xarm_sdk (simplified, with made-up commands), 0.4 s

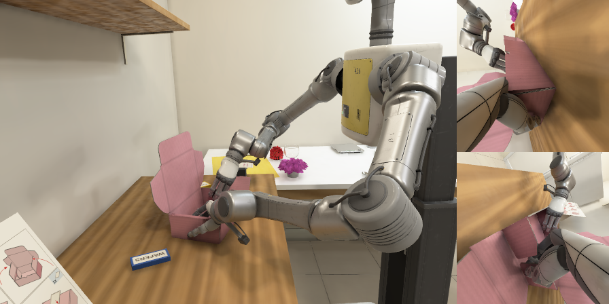R 567 -89 38, 49 -7 -87, 16 99 1, 0, tips 17 41 133, 24 54 134, 7 53 134, -11 52 130. L 638 136 27, 78 -17 -60, 21 98 0, 6, tips 17 -40 134, 24 -61 134, 6 -63 134, -12 -64 131. Base. Camera 526 1009 489, -1 -97 -25, -100 2 -5
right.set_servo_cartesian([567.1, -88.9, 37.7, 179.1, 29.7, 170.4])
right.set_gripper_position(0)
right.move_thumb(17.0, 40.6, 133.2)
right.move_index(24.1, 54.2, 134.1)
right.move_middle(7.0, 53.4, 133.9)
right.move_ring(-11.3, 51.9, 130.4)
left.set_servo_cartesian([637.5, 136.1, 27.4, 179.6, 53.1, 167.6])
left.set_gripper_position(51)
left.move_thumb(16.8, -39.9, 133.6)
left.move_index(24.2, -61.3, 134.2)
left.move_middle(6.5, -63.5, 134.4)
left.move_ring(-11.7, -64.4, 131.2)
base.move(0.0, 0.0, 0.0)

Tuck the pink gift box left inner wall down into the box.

right.set_servo_cartesian([568.3, -88.6, 35.8, 179.1, 29.4, 170.5])
right.set_gripper_position(3)
right.move_thumb(12.0, 72.6, 118.7)
right.move_index(20.2, 34.9, 123.8)
right.move_middle(5.9, 48.5, 131.8)
right.move_ring(-11.1, 48.7, 128.9)
left.set_servo_cartesian([638.7, 136.4, 31.4, 179.7, 51.9, 168.1])
left.set_gripper_position(2)
left.move_thumb(17.4, -48.2, 131.0)
left.move_index(23.9, -58.3, 132.8)
left.move_middle(6.5, -62.0, 133.9)
left.move_ring(-11.6, -63.2, 130.9)
base.move(0.0, 0.1, 0.0)
